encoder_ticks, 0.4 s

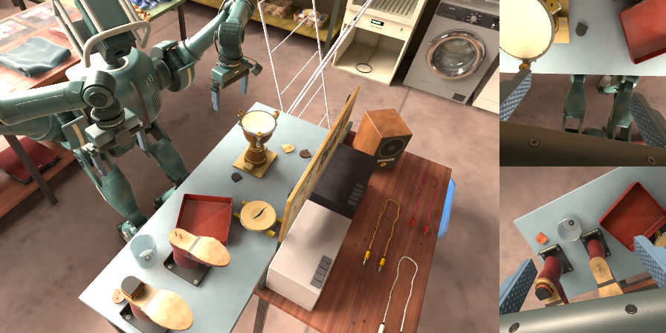R joints 152 42 -119 102 -45 99 -128, 363 -203 1051, 0 0 -100, 0 100 0, 110. L joints 146 40 -113 101 -47 98 -124, 377 178 1037, 0 0 -100, 0 -100 0, 110. Torso joints 212. Base. Camera 967 -447 1697, -41 52 -75, 75 66 4
3782,2530,699,3207,1541,3178,587,110,3706,2498,761,3194,1513,3163,632,110,212,0,0,2048

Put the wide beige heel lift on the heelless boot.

3782,2530,699,3207,1541,3178,587,110,3706,2497,761,3194,1513,3163,632,110,212,6,-5,2048
